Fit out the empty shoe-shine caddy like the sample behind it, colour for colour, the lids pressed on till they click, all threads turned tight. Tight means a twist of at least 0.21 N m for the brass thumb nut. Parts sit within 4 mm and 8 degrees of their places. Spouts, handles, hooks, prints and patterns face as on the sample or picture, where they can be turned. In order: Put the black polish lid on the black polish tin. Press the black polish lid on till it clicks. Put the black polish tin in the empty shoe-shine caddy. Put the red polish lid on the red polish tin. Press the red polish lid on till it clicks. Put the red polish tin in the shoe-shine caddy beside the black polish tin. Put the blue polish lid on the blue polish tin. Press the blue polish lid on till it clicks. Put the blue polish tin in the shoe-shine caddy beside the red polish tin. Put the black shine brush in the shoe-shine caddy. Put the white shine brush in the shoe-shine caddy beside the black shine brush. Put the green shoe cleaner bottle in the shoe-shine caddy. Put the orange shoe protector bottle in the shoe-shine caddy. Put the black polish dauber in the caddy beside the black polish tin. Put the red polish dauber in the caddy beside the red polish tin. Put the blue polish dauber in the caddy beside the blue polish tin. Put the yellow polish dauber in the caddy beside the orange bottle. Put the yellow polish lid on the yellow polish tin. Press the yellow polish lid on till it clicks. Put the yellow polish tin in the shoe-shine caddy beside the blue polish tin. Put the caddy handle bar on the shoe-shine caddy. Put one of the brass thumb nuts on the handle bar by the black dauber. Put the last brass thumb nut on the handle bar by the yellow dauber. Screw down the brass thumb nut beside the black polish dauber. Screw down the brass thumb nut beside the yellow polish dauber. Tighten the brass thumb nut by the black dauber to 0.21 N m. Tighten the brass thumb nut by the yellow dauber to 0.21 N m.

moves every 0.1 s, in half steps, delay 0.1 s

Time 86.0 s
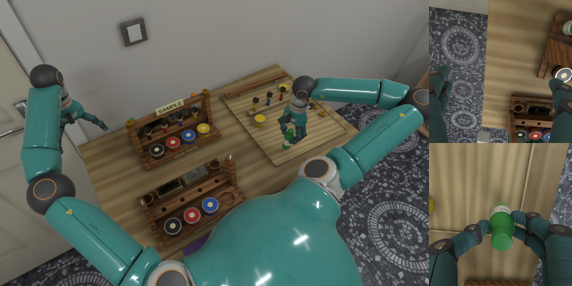C552 R569705417500600500561500420025t500478645i512521646m488521646e636636387 L395675392499600500582500558126t500575645i512426647m488426647e413639323

R385476482500480500500
R380490476500476500500e394548610
R379494471498472501500
R379496469500468500500
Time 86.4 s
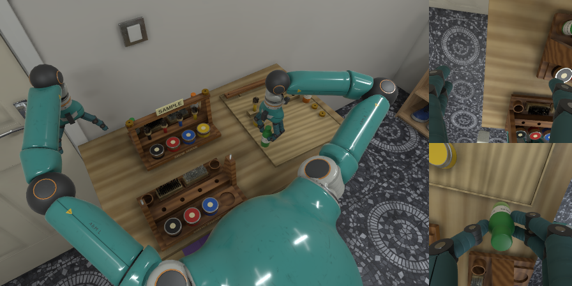C552 R546698413500600500571500430025t500478645i512521646m488521646e620646410 L395675392499600500582500558126t500575645i512426647m488426647e413639323

R381498464500466500500
R383498460500466500500
R384498456498464501500e363512530
R386498452498462501500
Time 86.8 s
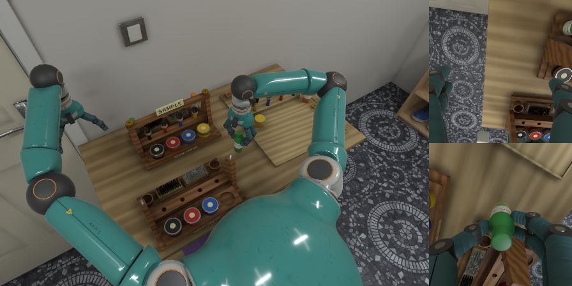C552 R523698407501600500585500447025t500478645i512521646m488521646e591653425 L395675392499600500582500558126t500575645i512426647m488426647e413639323

R386496449501462502500
R390498444501462502500e372498491
R390496441501462502500e378478477
R393496438500464500500e384478467
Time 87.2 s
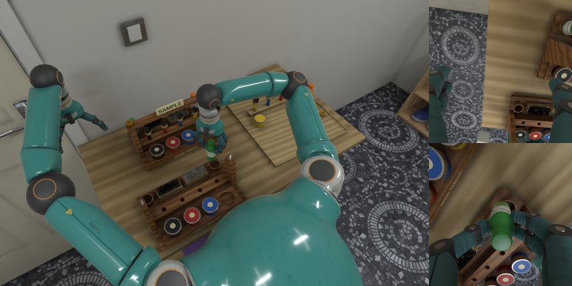C552 R496697396500600500597500475025t500478645i512521646m488521646e562654426 L395675392499600500582500558126t500575645i512426647m488426647e413639323

R396494436498466501500
R401498432498468501500
R401498429501468502500
R403498425501470502500
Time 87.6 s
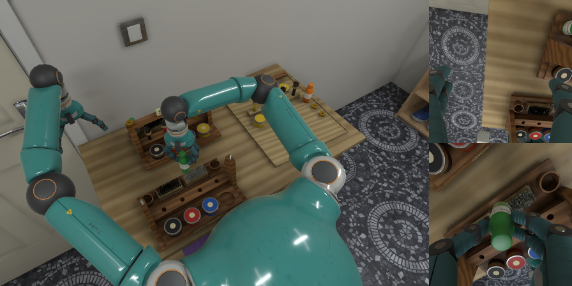C552 R473696383501600500600499501025t500478645i512521646m488521646e537651418 L395675392499600500582500558126t500575645i512426647m488426647e413639323

R407498424500474503500
R415502428498480501500
R425506433500484500500
R446514449501488502500
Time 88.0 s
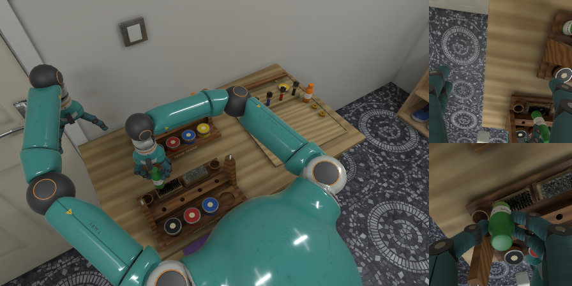C552 R455696369500600500598500519025t500478645i512521646m488521646e516650403 L395675392499600500582500558126t500575645i512426647m488426647e413639323

R467518467500492503500
R487512488
hold
hold
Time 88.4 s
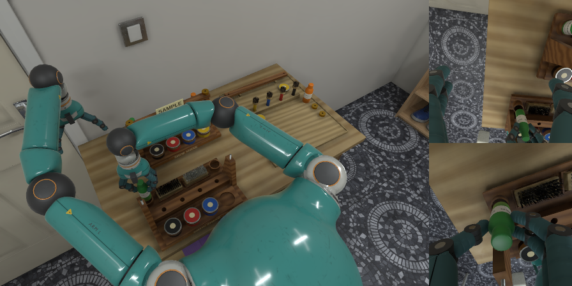C552 R444699359500600500596500527025t500478645i512521646m488521646e509651395 L395675392499600500582500558126t500575645i512426647m488426647e413639323

hold
R499512498
R497526500498500501500
R498534501
